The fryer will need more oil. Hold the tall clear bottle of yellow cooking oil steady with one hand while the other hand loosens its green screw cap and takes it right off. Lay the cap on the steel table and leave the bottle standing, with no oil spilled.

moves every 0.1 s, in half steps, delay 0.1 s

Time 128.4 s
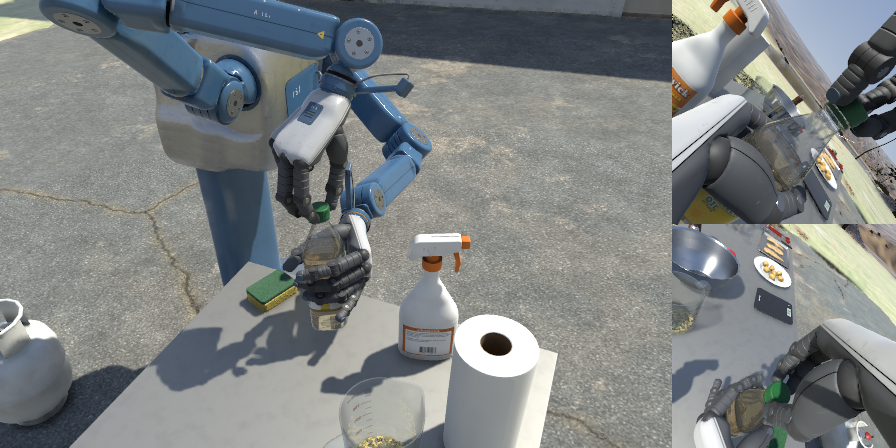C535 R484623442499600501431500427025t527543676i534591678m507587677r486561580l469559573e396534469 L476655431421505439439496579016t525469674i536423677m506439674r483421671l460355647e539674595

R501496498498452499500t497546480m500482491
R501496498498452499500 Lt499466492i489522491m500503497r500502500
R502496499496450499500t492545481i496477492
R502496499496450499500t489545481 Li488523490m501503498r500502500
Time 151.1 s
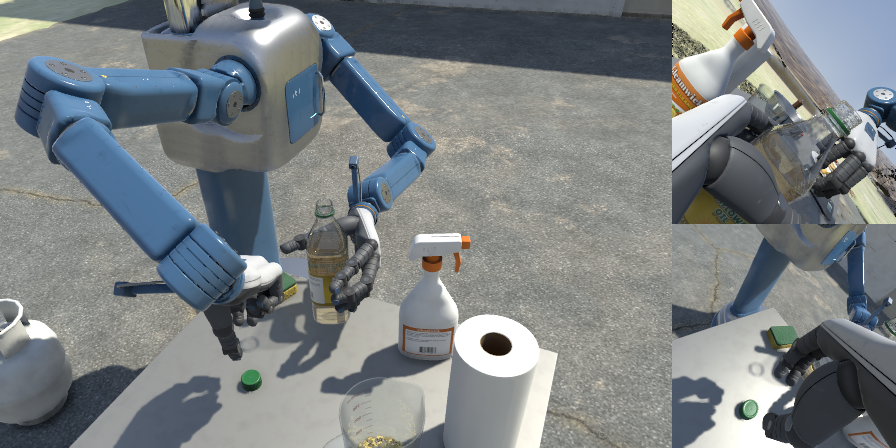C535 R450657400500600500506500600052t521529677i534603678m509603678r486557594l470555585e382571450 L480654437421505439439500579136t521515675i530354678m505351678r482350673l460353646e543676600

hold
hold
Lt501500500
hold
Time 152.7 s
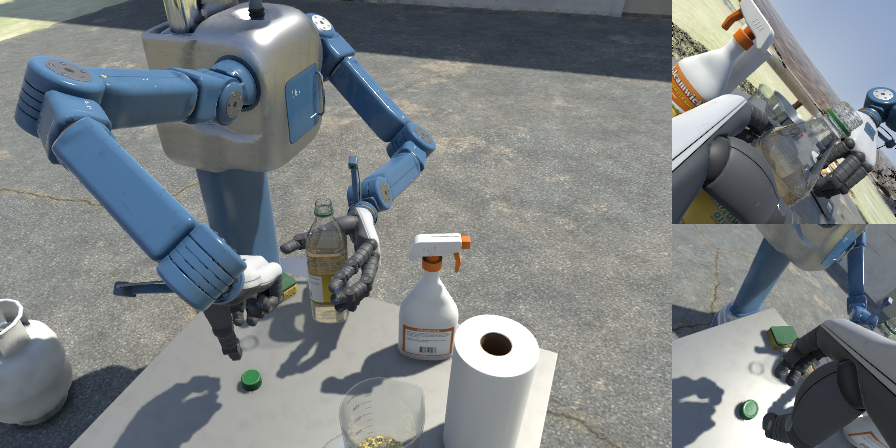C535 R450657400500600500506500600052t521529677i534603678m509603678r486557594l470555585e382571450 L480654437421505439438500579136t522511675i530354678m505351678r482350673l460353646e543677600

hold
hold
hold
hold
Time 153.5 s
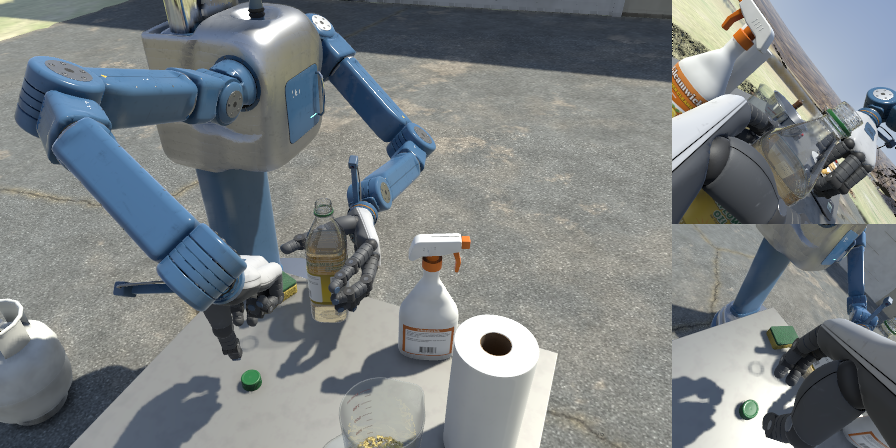C535 R450657400500600500506500600052t521529677i534603678m509603678r486557594l470555585e382571450 L480654437421505439438500579136t522511675i530354678m505351678r482350673l460353646e543677600

hold
hold
hold
hold
L501498513
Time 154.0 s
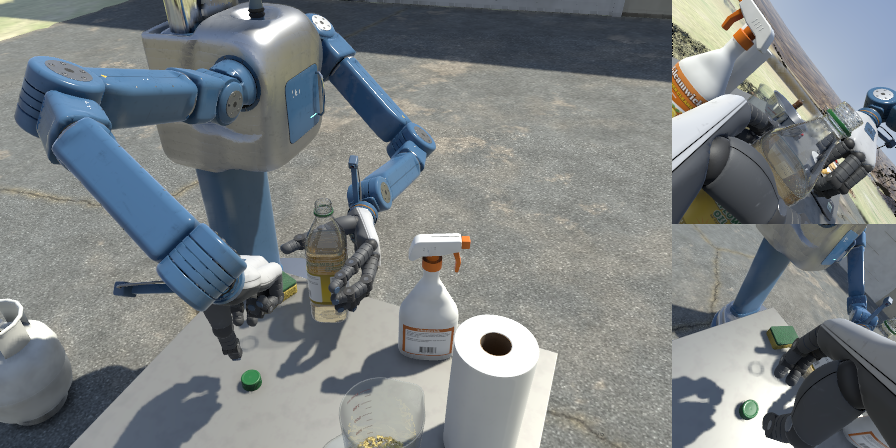C535 R450657400500600500506500600052t521529677i534603678m509603678r486557594l470555585e382571450 L480654437421505439438500579136t522511675i530354678m505351678r482350673l460353646e543676600

L504498524
L515498531t501500500
L526496536t500503500
L539498541t499505500
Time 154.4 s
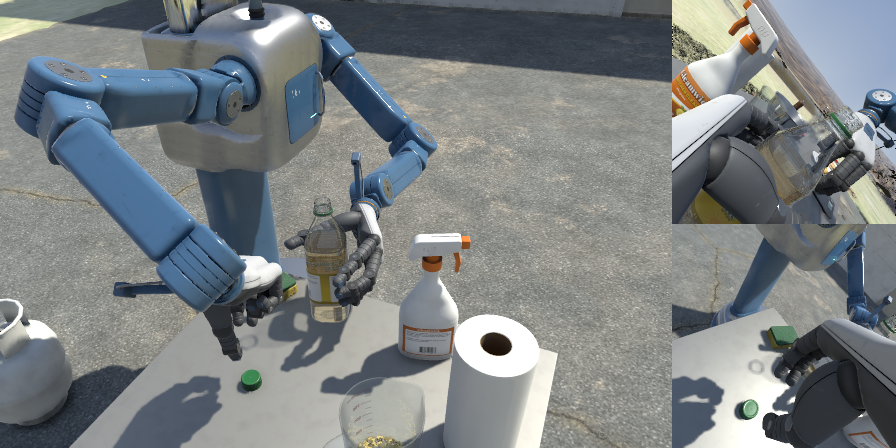C535 R450657400500600500506500600052t521529677i534603678m509603678r486557594l470555585e382571450 L482654441422506438438500579136t522511675i530354678m505351678r482350673l460353646e545678604

L546498545
L552498547
L554496547
L550496544
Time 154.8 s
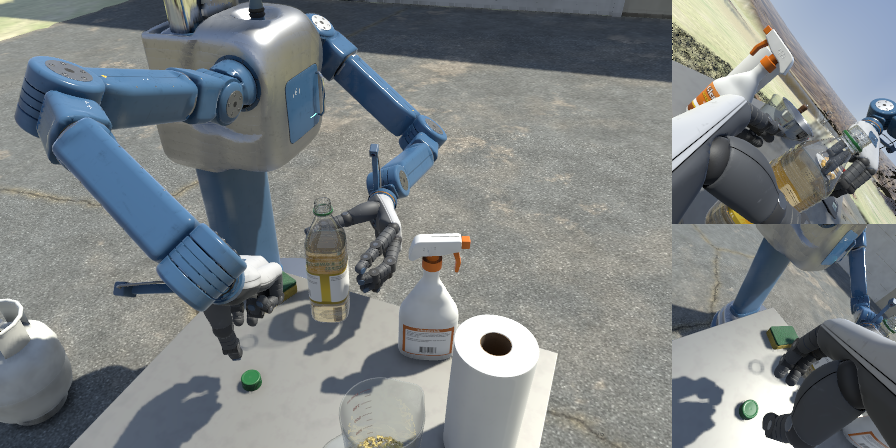C535 R450657400500600500506500600052t521529677i534603678m509603678r486557594l470555585e382571450 L493654451422505438438500579136t521516675i530354678m505351678r482350673l460353646e553677614

L547498540
L541498534
L533498530
L518498519
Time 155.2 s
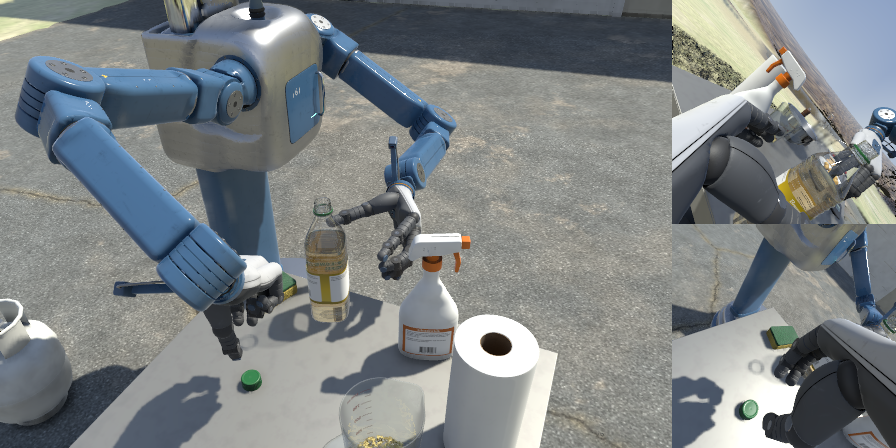C535 R450657400500600500506500600052t521529677i534603678m509603678r486557594l470555585e382571450 L503654458422505438438500579136t521516675i530354678m505351678r482350673l460353646e562673623

hold
hold
hold
hold
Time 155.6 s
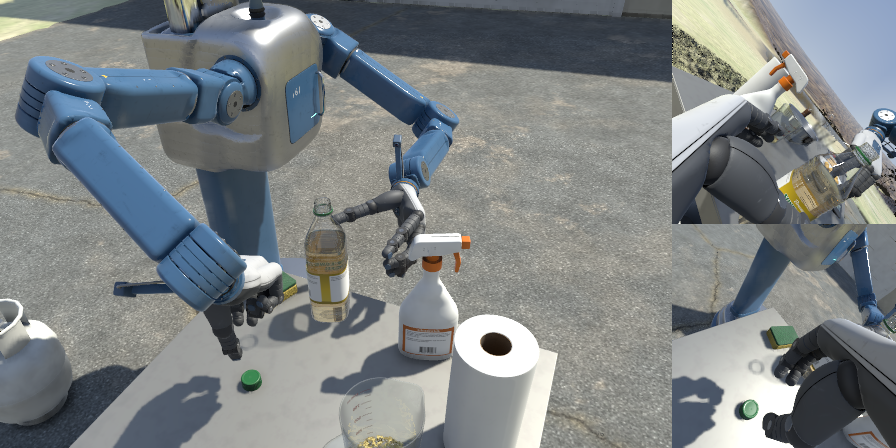C535 R450657400500600500506500600052t521529677i534603678m509603678r486557594l470555585e382571450 L505654460421505439439500579136t521516675i530354678m505351678r482350673l460353646e564671626

hold
hold
L499496504
hold
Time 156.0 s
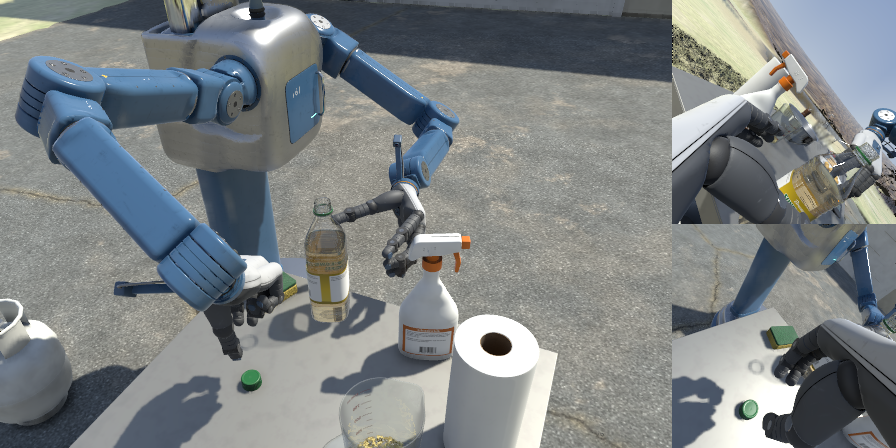C535 R450657400500600500506500600052t521529677i534603678m509603678r486557594l470555585e382571450 L505654460421505439439500579136t521516675i530354678m505351678r482350673l460353646e564671626

hold
hold
hold
hold
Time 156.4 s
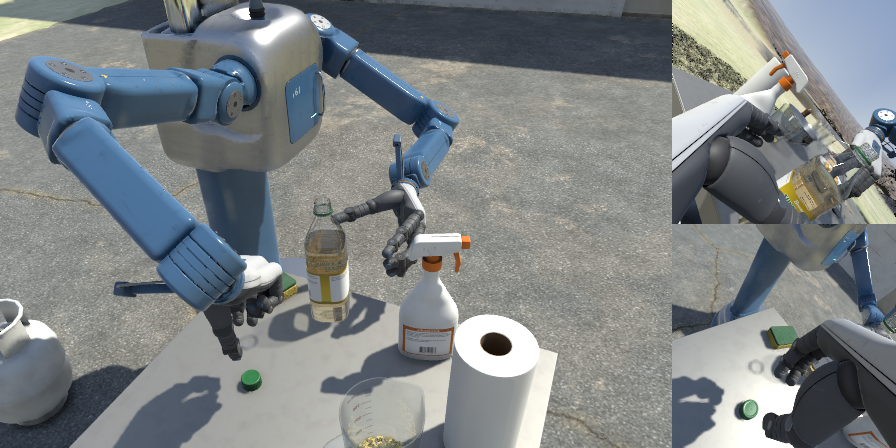C535 R450657400500600500506500600052t521529677i534603678m509603678r486557594l470555585e382571450 L505654460421505439439500579136t521516675i530354678m505351678r482350673l460353646e564671626

done
